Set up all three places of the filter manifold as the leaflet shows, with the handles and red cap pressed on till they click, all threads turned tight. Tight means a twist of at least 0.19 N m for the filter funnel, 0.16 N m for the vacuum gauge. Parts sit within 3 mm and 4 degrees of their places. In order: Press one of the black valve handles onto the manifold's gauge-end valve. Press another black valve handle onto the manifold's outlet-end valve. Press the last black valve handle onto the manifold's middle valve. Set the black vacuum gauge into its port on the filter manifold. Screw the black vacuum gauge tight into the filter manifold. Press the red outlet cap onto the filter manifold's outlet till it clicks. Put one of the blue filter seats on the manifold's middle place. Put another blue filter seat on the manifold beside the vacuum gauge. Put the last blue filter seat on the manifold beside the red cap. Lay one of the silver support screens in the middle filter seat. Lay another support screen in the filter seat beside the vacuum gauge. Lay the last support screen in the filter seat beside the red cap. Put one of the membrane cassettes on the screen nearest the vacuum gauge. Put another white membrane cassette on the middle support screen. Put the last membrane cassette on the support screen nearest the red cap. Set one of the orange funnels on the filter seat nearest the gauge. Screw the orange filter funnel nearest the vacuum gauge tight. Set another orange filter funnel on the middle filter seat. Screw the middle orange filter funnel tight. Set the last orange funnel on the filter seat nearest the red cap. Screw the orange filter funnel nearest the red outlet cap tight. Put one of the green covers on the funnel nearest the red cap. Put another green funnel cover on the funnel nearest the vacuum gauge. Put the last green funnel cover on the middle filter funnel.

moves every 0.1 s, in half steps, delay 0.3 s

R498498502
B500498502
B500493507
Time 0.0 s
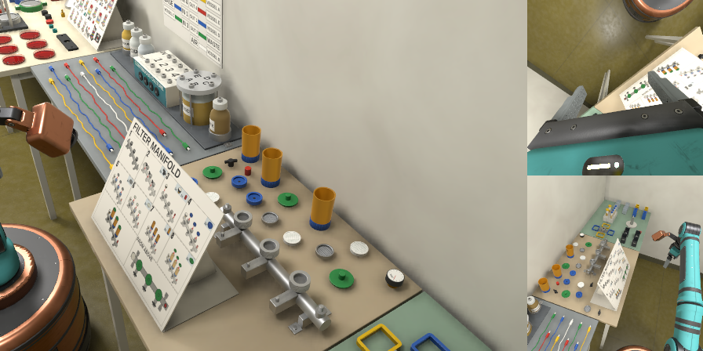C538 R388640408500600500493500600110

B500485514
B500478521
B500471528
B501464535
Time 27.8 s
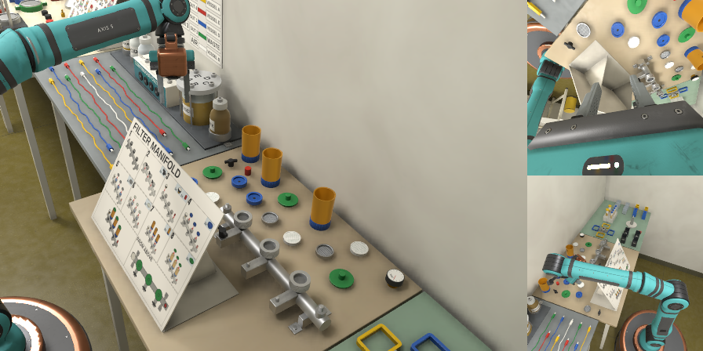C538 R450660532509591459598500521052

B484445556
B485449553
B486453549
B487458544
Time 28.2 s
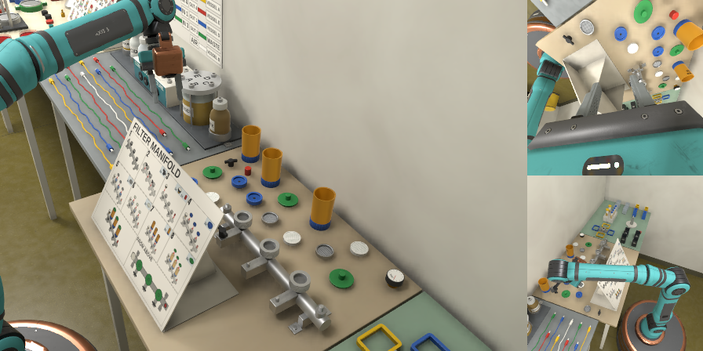C538 R446660533516591461592500538052

B488463538
B490468533
B491473527
B493479522
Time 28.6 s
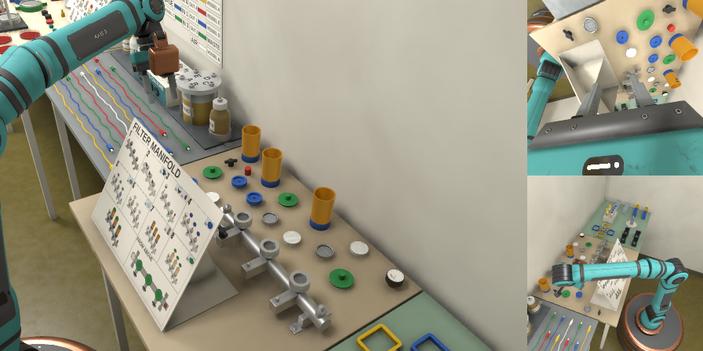C538 R443660533521591463586500550052

B495485516
B497491510
hold
hold
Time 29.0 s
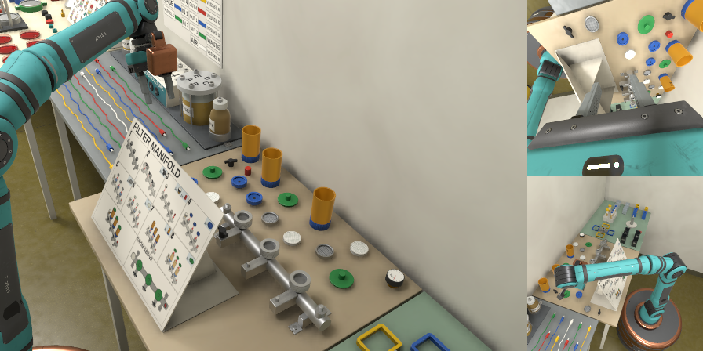C538 R442660533524591465583500556052

hold
R489506498
R480520498498500499500
R460544499497500498500
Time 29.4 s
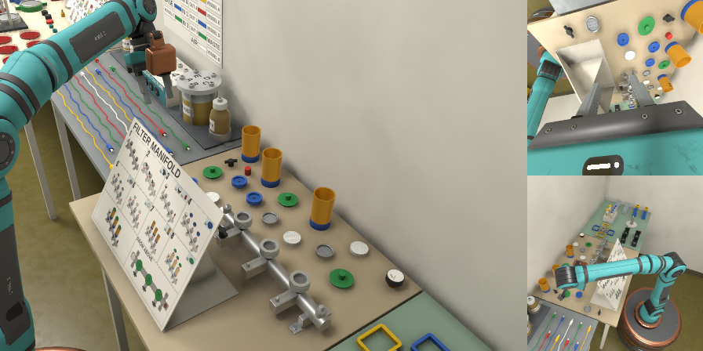C538 R441660533524591465582500557052

R442566496495500497500
R423592488492500494500
R413610479490502493482
R413624464488502492500
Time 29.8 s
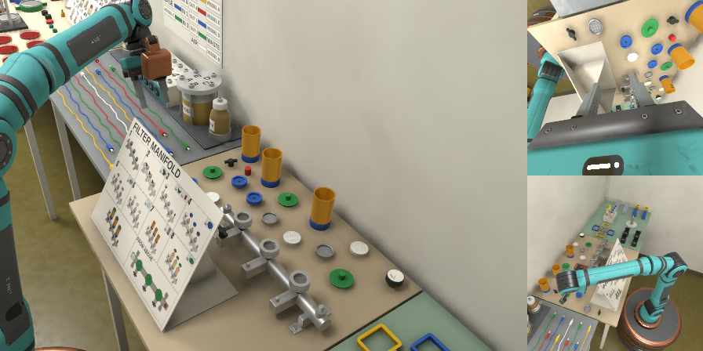C538 R437665533525590464582500557052

R419628452490502493500
R430630440493502495500
R440632435497502498500
R455624441
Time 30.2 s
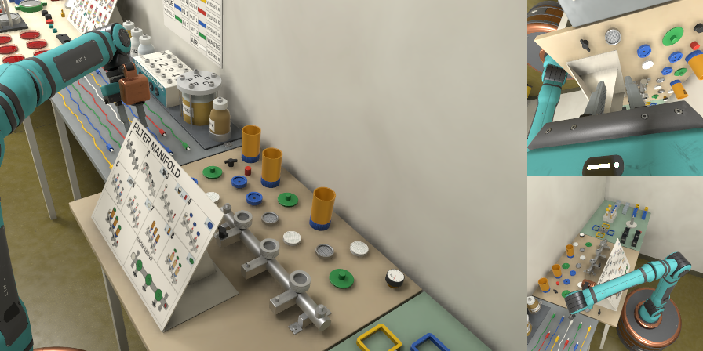C538 R423684530528586459583500556034

R470610448
R482584466
R489556481
R496530492
